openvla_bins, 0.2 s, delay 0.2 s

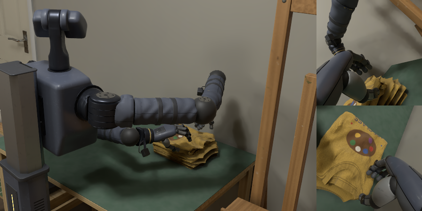R 201 90 1740, 24 96 15, -71 7 70, 48, tips 15 15 124, 21 78 125, 4 78 125, -13 78 122, -28 80 109. L 97 152 1610, 65 51 57, -70 69 18, 47, tips 15 -16 124, 21 -78 125, 4 -78 126, -12 -78 121, -28 -80 109. Base. Camera 858, 3 -92 -38

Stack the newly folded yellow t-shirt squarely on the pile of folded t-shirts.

128 129 129 127 128 127 126 128 128 128 128 128 128 128 128 128 128 128 128 128 128 128 127 127 130 117 123 122 125 128 128 128 128 128 128 128 128 128 128 128 128 128 128 128 128 128 128
